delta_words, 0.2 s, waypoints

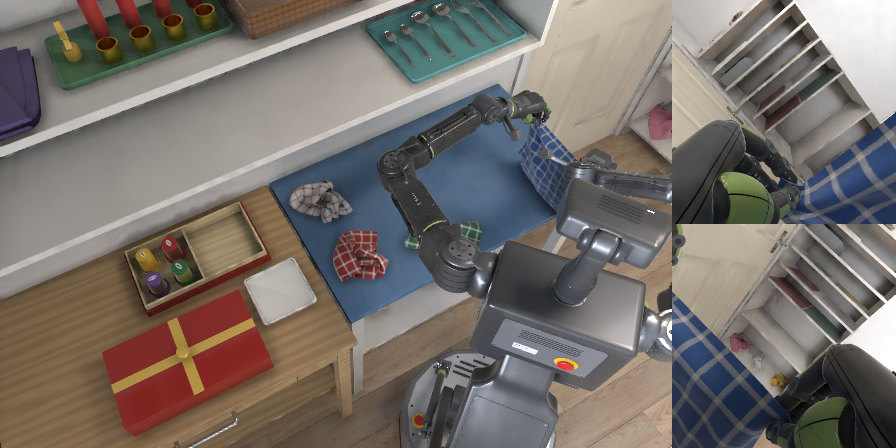R 621 1186 906, 21 95 23, 65 -31 70, 0, tips 15 40 125, 22 51 126, 4 48 125, -12 47 122, -28 49 109. L 530 1189 1099, 45 87 20, -79 49 -36, 0, tips 18 -49 122, 21 -63 125, 4 -46 125, -12 -51 121, -28 -53 110. Base. Camera 2206, -3 84 54, 100 4 0

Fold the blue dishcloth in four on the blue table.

R left 18 down 18 near 9 tipnear 1 tipleft 1t502514495i498490496m500498499r500501500l500501500 L left 18 down 17 near 9 tipnear 1 tipleft 3 open 1t497495498i500503499m500502499l500500500 B500500500
